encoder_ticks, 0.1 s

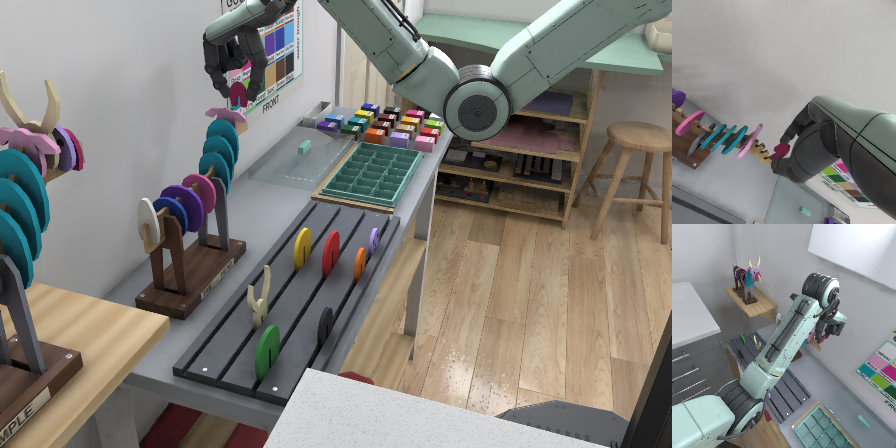R joints -7 39 96 -13 -98 3, 753 50 247, 0 -13 -99, 100 -7 1, 14, tips 20 34 148, 20 79 150, 8 54 76, -13 51 68. Torso joints 659. Base. Camera 343 1002 580, 21 -84 -50, -97 -26 3
1965,2488,3140,1901,930,2078,14,20,34,148,20,79,150,8,54,76,-13,51,68,659,0,0,2048

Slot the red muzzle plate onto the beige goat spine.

1965,2481,3140,1899,942,2077,0,21,43,146,22,70,148,8,54,76,-13,50,68,659,0,0,2048
